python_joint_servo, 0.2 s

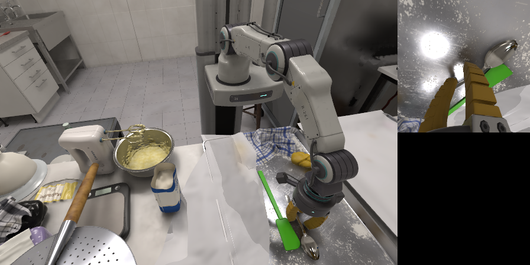R joints -6 77 52 51 -50, 620 62 13, 0 0 -100, 83 -56 0, 30. Torso joints 520. Camera 840 -231 600, -74 6 -67, 13 99 -6
arm.servo_j([-0.109, 1.347, 0.908, 0.889, -0.868])
arm.gripper.move(0.030)
torso.move(0.520)

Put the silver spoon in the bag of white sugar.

arm.servo_j([-0.111, 1.358, 0.897, 0.888, -0.867])
arm.gripper.move(0.028)
